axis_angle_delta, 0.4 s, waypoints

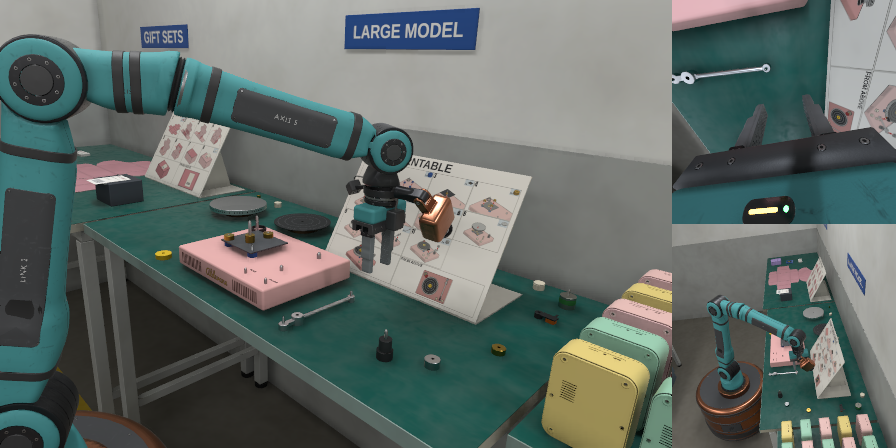R 683 157 93, -1 0 -100, 66 76 -1, 50. Base. Camera 579 -756 460, 2 95 -30, 100 -1 3

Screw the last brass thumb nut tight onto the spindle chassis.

position: 10.6 -9.0 -1.2; rotation: 0.00 -0.01 1.00 33.5
base: 0.0 0.0 0.0
